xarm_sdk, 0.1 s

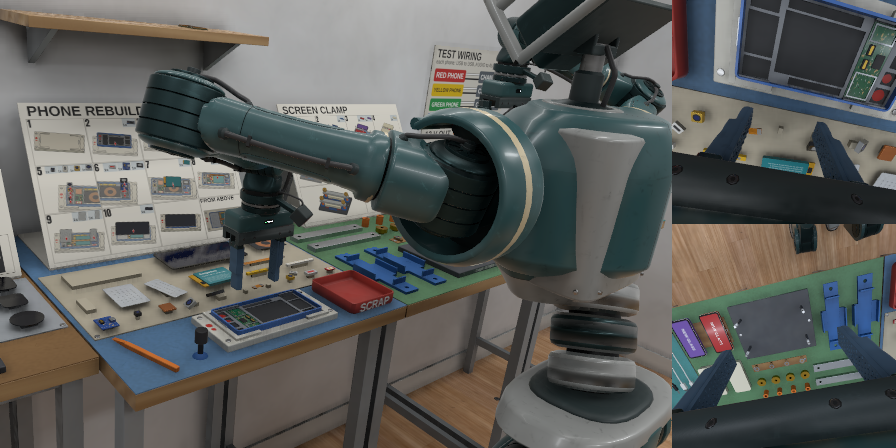R 312 -272 271, 0 0 -100, 0 100 0, 110. L 418 215 39, -1 0 -100, 0 100 0, 65. Base. Camera -346 793 460, 68 -67 -31, -67 -73 11
right.set_servo_cartesian([312.1, -272.3, 271.1, -180.0, 0.0, 180.0])
right.set_gripper_position(850)
left.set_servo_cartesian([417.7, 215.2, 39.3, 179.9, -0.5, 179.8])
left.set_gripper_position(505)
base.move(0.0, 0.0, 0.0)

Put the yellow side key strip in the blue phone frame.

right.set_servo_cartesian([312.3, -272.1, 271.0, -180.0, 0.0, 180.0])
left.set_servo_cartesian([453.0, 182.1, 38.9, 180.1, -0.1, 179.7])
base.move(-0.1, 0.2, 0.0)
